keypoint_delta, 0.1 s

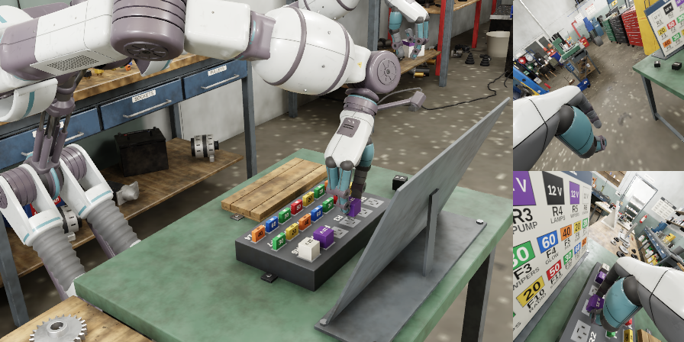R 154 528 992, 0 100 0, -62 0 -78, 12, tips 21 34 153, 24 76 155, 9 56 78. L 410 401 1638, 0 100 0, -78 1 62, 8, tips 21 -38 153, 24 -78 155, 9 -55 92. Base. Camera 620, -2 42 91, 100 5 0

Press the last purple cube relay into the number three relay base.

R500501500493500490508500509t502515496i503485495m500500500 L500500500504500497497500503t500500499i500500500m500500499 B500500500
